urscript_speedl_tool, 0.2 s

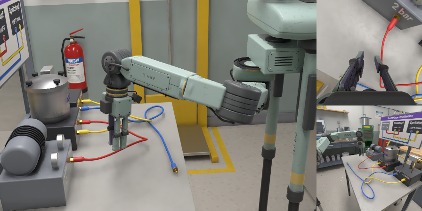R -147 547 1052, -9 99 -7, -62 0 79, 29. Base. Camera 1503, -1 38 92, 100 3 0

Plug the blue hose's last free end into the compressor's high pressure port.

speedl(in_tool([-0.104, -0.079, -0.010, 0.08, 0.00, -0.69]), a=5)
rq_move(193)
set_base([0.000, 0.000, 0.00])
